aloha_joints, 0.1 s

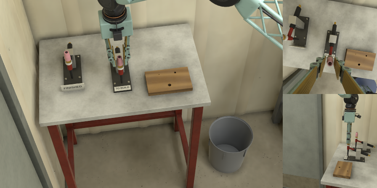R joints -50 60 65 0 55 -131, 666 767 177, 0 0 -100, 3 -100 0, 33. Torso joints 294. Camera -609 799 1593, 61 -5 -79, -13 -99 -3
[-0.879, 1.048, 1.132, -0.002, 0.961, -2.287, 0.19, 0.294]

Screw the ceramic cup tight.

[-0.879, 1.048, 1.133, -0.002, 0.960, -2.634, 0.19, 0.294]
